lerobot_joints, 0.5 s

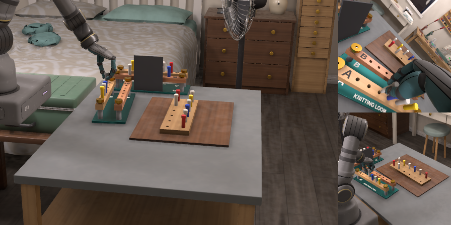R joints 12 22 65 132 -81 49 118, 358 229 114, 0 0 -100, 99 -11 0, 4, tips 13 32 105, 18 48 105, 3 48 105. Torso joints 514. Base. Camera 834 -1588 662, -13 93 -34, 99 15 2
{"j1.pos": 11.8, "j2.pos": 21.7, "j3.pos": 65.0, "j4.pos": 132.1, "j5.pos": -81.3, "j6.pos": 48.9, "j7.pos": 118.2, "grip.pos": 4, "thumb_x.pos": 13.1, "thumb_y.pos": 31.8, "thumb_z.pos": 104.7, "index_x.pos": 18.2, "index_y.pos": 47.5, "index_z.pos": 105.4, "middle_x.pos": 3.0, "middle_y.pos": 48.3, "middle_z.pos": 105.5, "t1.pos": 513.6, "forward.pos": 0.0, "left.pos": 0.0, "turn_left.pos": 0.0}

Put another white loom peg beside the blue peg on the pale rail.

{"j1.pos": 9.9, "j2.pos": 23.5, "j3.pos": 62.9, "j4.pos": 132.4, "j5.pos": -84.2, "j6.pos": 49.3, "j7.pos": 120.7, "grip.pos": 0, "thumb_x.pos": 13.1, "thumb_y.pos": 41.7, "thumb_z.pos": 101.7, "index_x.pos": 17.2, "index_y.pos": 42.6, "index_z.pos": 103.4, "middle_x.pos": 4.0, "middle_y.pos": 43.5, "middle_z.pos": 103.5, "t1.pos": 513.6, "forward.pos": -0.1, "left.pos": 0.0, "turn_left.pos": 0.0}
